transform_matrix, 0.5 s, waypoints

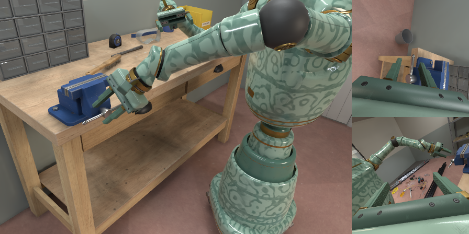R 446 -154 1110, -8 99 -7, 96 6 -26, 110. L 688 252 970, 71 -6 -70, 52 -63 58, 44. Camera 593 879 1359, -14 -83 -54, -99 12 7
right matrix: 0.252 0.964 -0.079 0.446 0.088 0.059 0.994 -0.154 0.964 -0.258 -0.070 1.110; gripper: 0.110
left matrix: 0.473 0.520 0.712 0.688 0.776 -0.629 -0.056 0.252 0.418 0.578 -0.700 0.970; gripper: 0.044

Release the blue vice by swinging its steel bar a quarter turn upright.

right matrix: 0.252 0.965 -0.079 0.445 0.087 0.059 0.994 -0.154 0.964 -0.257 -0.069 1.110
left matrix: 0.417 0.552 0.722 0.703 0.834 -0.548 -0.063 0.249 0.361 0.629 -0.689 0.958
